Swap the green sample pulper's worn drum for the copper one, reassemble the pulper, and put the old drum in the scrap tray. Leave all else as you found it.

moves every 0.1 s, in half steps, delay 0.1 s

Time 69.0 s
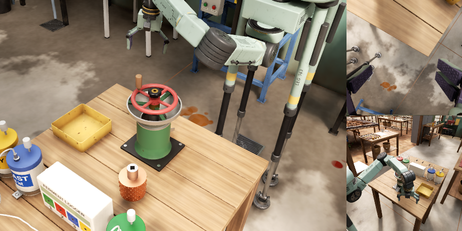C541 R488679546492599493401493512120e540632474

hold
B495502500
B483506500
B468511500
B457515500
B452517500
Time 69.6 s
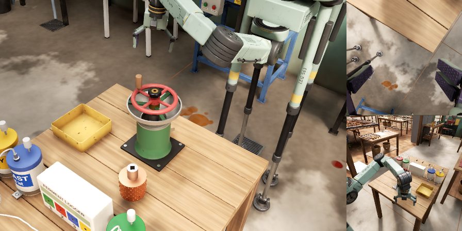C541 R496679551492599494401493512120e546632478

B456515500
B468511500
B484505500
hold
hold
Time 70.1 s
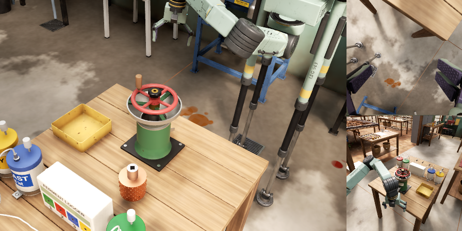C541 R511678562492599493401492512120e563631490

hold
hold
hold
hold
R498484477497510499460
R495464452497520499460
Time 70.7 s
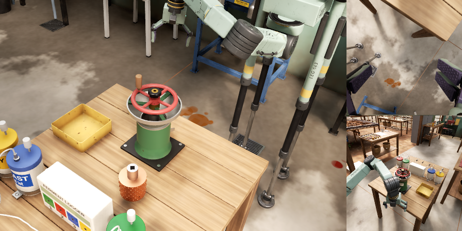C541 R510679562492599493401493512120e562632490

R492450428496528500460
R493444415495532498460
R491442407493534499460
R490446405493536499460e533508476
R490448401493538499463e542494480
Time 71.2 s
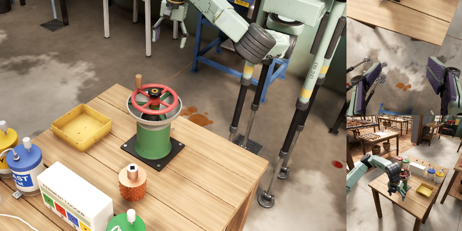C541 R508665542491599492407494537087e572632483

R490452401493538499500e549478486
R490454401491536500500
R489458399491538500500
R489466397492538497500e534486493
R489468392492538497500e535482494
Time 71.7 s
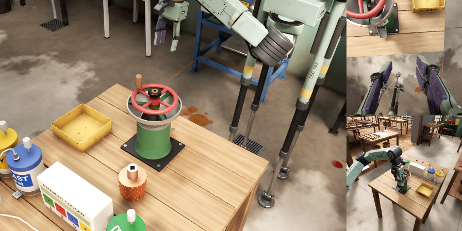C541 R505652515488599489426498567050e582630478

R489472394491538500500
R488480395491538500500
R489486392493536499500
R489488392493534499500
R490494409493530499500
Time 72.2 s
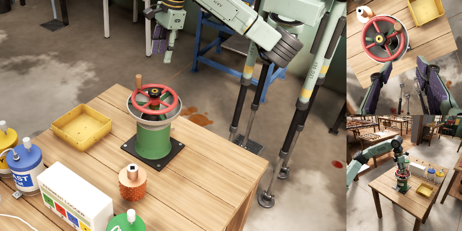C541 R502646486486598488454504589050e588629476

R491498429494524501500
R494500461496514500500
hold
hold
hold
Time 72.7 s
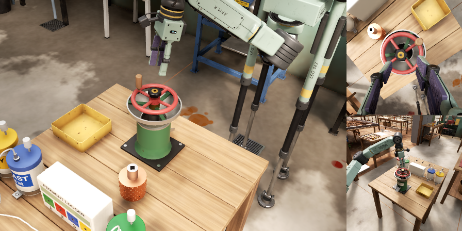C541 R501645470484598487470508595050e588630476

hold
hold
R494514492506500495500
R490532483513500485500
R486548476517500479500e456506514
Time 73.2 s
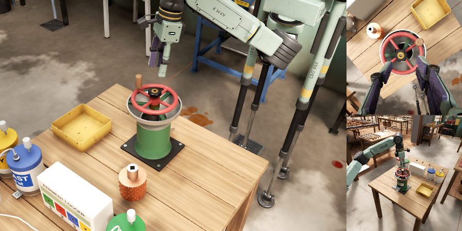C541 R500646469487599490470506595050e587631476

R486554476517500479500e457508516
R491560482511500486500e475518503
R495562494
R499546498500500500500
R500532500e512508492
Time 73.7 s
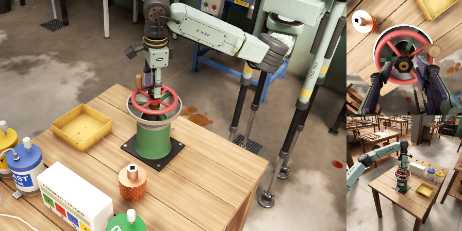C541 R497662465500600500471500596050e579635477

R500516500e510498498
hold
hold
hold
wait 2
R500500500500540500500
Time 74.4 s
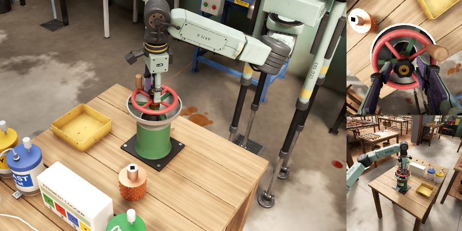C541 R497665465500600500471500596050e581636476

R500500500500582500500
R500500500500596500500
R500500500500596500500e501492502
R500500500500596500500
R500498500500598500500
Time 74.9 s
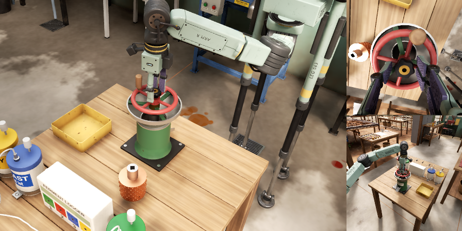C541 R497665465500600500543500590050e581636476

R500500500500598500500
R500500500500592500500
R500500500500558500500
hold
hold
